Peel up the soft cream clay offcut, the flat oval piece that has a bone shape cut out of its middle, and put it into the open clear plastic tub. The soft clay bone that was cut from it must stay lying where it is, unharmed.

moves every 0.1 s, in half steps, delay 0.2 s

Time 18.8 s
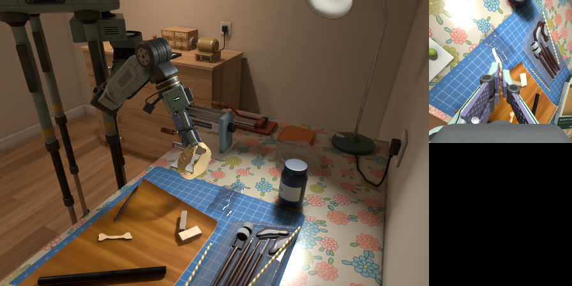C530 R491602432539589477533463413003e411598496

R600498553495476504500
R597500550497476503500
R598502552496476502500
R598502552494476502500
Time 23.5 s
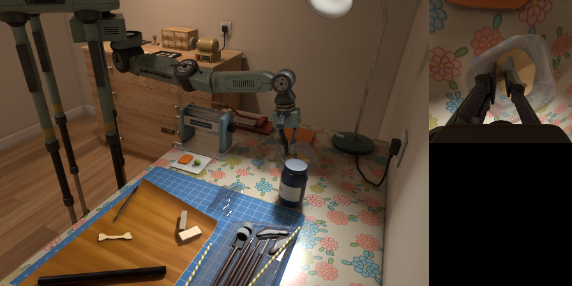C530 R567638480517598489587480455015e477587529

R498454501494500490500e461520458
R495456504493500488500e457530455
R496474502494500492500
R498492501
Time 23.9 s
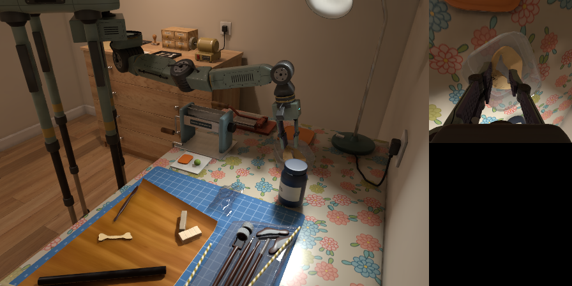C530 R567628480522596485586474456030e471589521

hold
hold
hold
hold
R503498501487504505500
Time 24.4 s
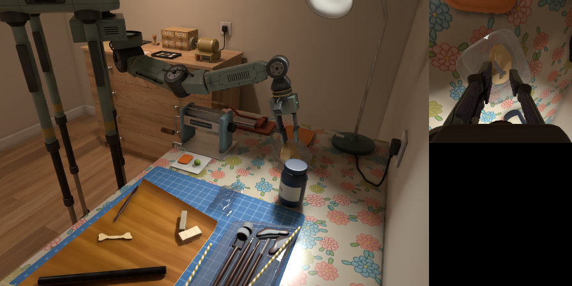C530 R567626480524596484585471457030e469590520

R505498502473508513500
R506498504467512518500
R505498502465512519500
R505498502466512517500
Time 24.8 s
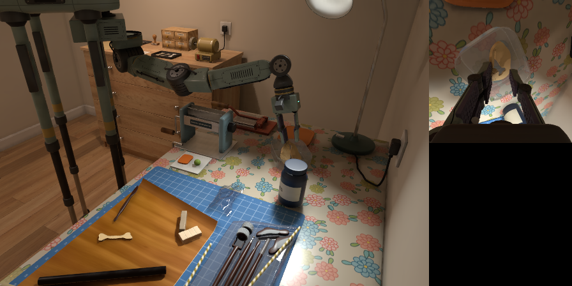C530 R567626481515594468585471457030e473588524

R506500504466512517500
R505502502466512517500
R505500502468510516500
R503498501479506511500
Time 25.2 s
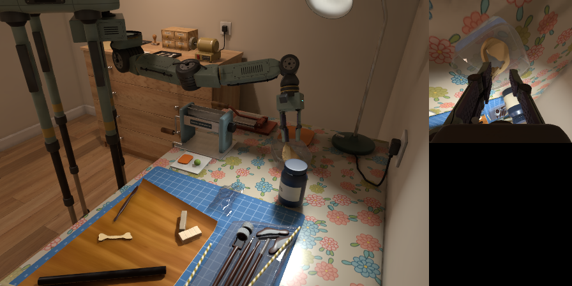C530 R569626481500584445585471457030e481586533

hold
hold
hold
R496506500510504492496
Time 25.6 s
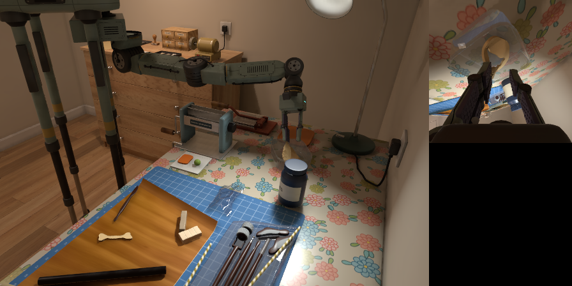C530 R569626481495578438586471457030e484586538

R490510502519508483492
R485518500526510480500
R487524501528512479494
R487530501533518475500
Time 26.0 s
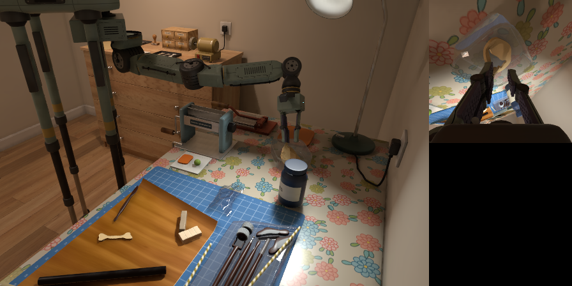C530 R567628481500585447581469450022e479588531

R487532501535522475495
R487528499535526475500
R489526500537532474500
R490520498539536475500
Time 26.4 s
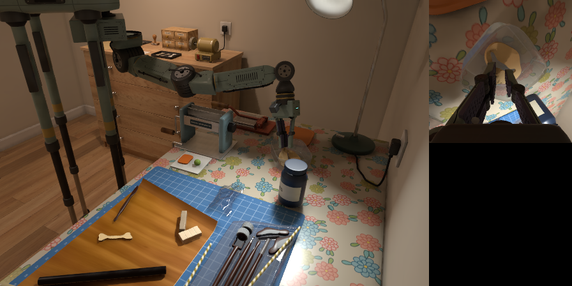C530 R564634481510594468565470431014e472593524

R493516494541540479500
R495512493541538483500
R496508495540538486500
R496506495540538487500
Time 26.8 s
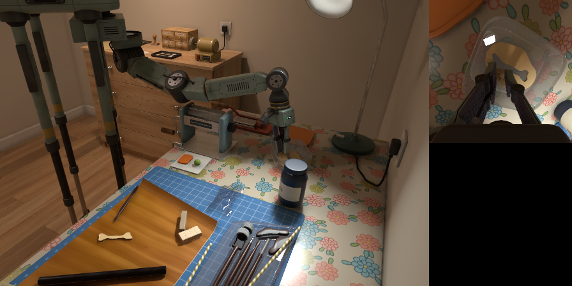C530 R563638481520598492539485409014e469595521

R496504495539540490500
R496504495538540493500
R497504497533534495500
R499504498521522498500
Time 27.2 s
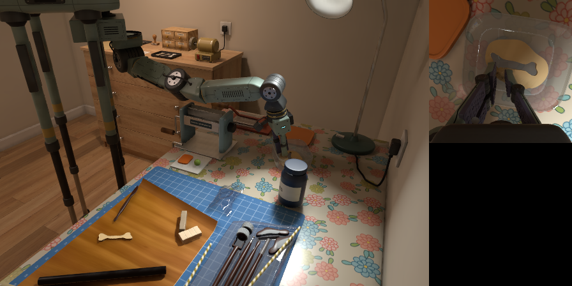C530 R562639480528595513511510401014e470593521

R500500500508508499500
R500500500
hold
hold
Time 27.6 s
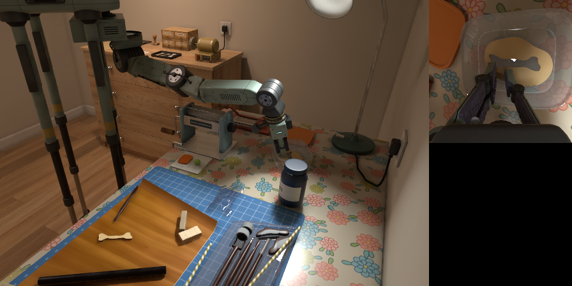C530 R562639479531593519501520402014e471591522

R500508500
R500514500500500500508
R499512503
R499508507501500502517
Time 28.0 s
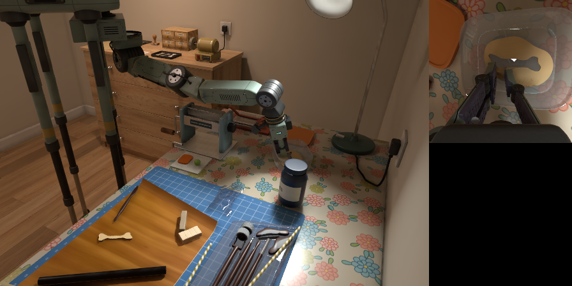C530 R562640479531593519502520402014e471591522

R499506509
R499506509
hold
R500506504500500500500
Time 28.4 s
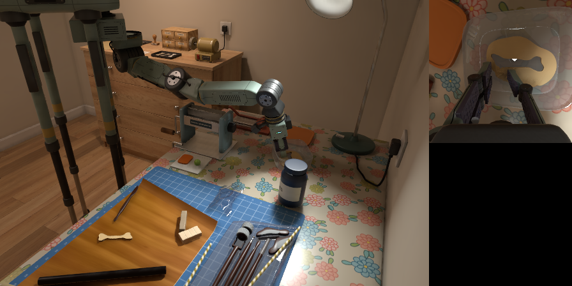C530 R562640481531593519501520402030e469594521

hold
hold
hold
R498508501
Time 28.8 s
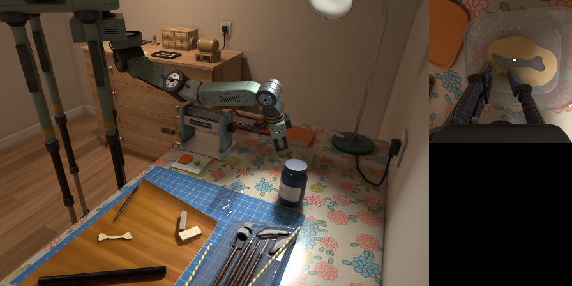C530 R562640481531593519501519402030e469595520

hold
hold
hold
hold
hold
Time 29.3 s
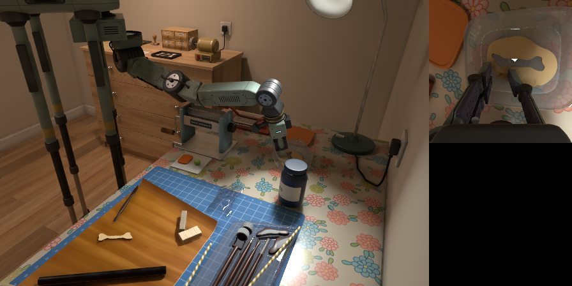C530 R562640481531593519501519402030e469595520

hold
hold
hold
hold
hold
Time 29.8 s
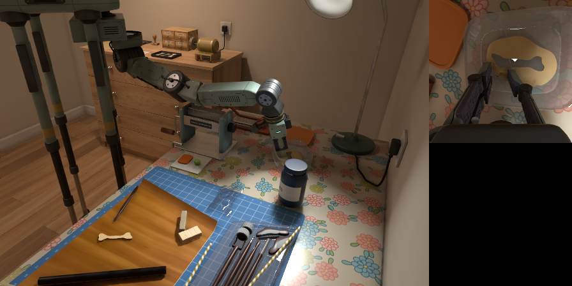C530 R562640481531593519501519402030e469595520

hold
hold
hold
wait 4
R500492500
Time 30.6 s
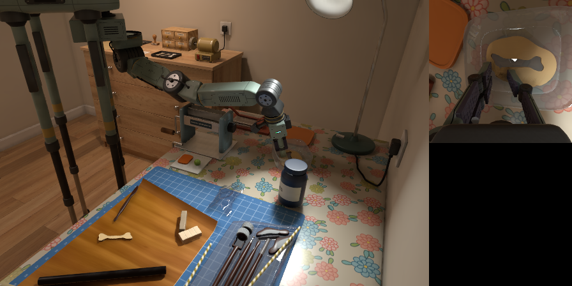C530 R562640481531593519501519402029e469595520

R499476498
R501454497493500499500
R504438498485500495513
R502440499480498493500
R501454502480498493500
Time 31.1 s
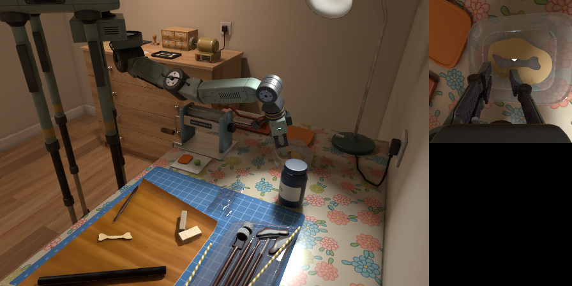C530 R562635481531593517501518402031e468593519

R500460504482498493500
R500458504480498493519
R500460504479498491500
R498462505477500492500
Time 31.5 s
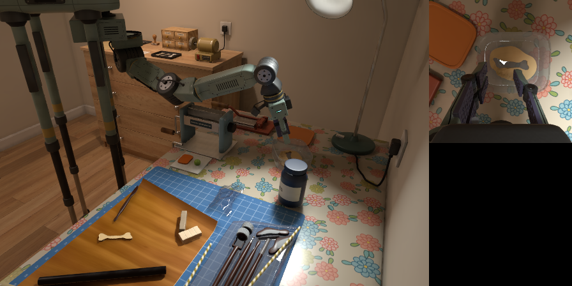C530 R562623481537593502503501400045e461597514

R496464506478500494500
R496460506478498494518
R496454506475498491500
R494450507470498491525
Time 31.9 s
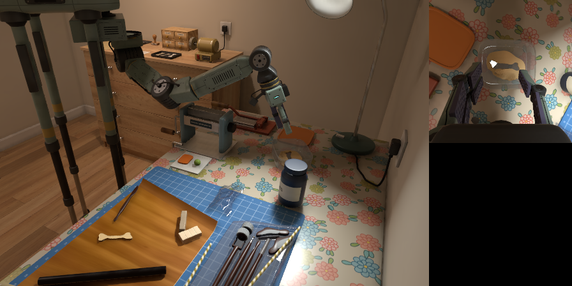C530 R562614483541590487503484401063e457598511

R495462509475498493500
R496476506485500495500
R499490503493500499500
hold
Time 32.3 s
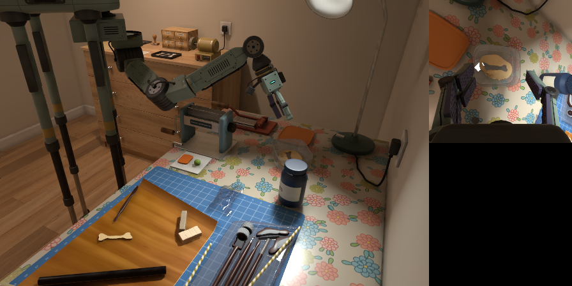C530 R560605484547584471503466406090e453599509

R500500500
hold
hold
hold
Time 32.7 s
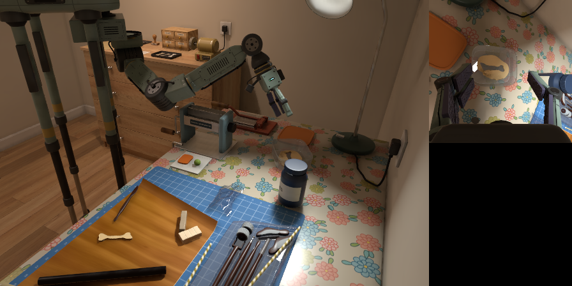C530 R560605484547583469503464407090e453599509

hold
hold
hold
hold
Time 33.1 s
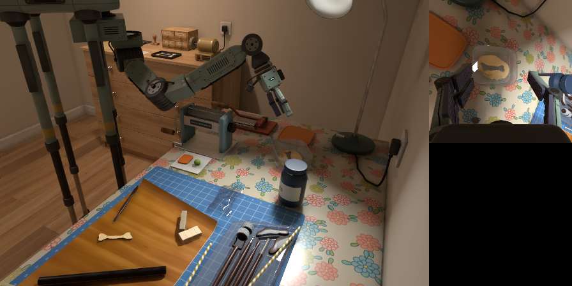C530 R560605484547583469503464407090e453599509

hold
hold
hold
hold
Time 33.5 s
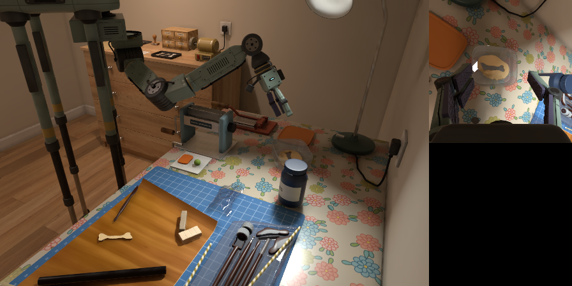C530 R560605484547583469503464407090e453599509

done
